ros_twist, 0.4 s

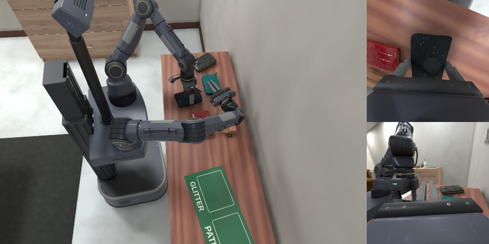R 521 2 152, -37 92 12, 93 37 0, 8. L 416 27 43, 2 -17 -98, -14 97 -17, 89. Base. Camera 193 -875 1210, 12 53 -84, 98 -20 1

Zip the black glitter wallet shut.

right_twist: {linear: {x: 0.000, y: 0.000, z: 0.000}, angular: {x: 0.00, y: 0.00, z: 0.00}}
right_gripper: {position: 0.009}
left_twist: {linear: {x: -0.001, y: -0.001, z: -0.028}, angular: {x: 0.00, y: 0.00, z: 0.01}}
left_gripper: {position: 0.100}
cmd_vel: {linear: {x: 0.000, y: 0.000}, angular: {z: 0.000}}
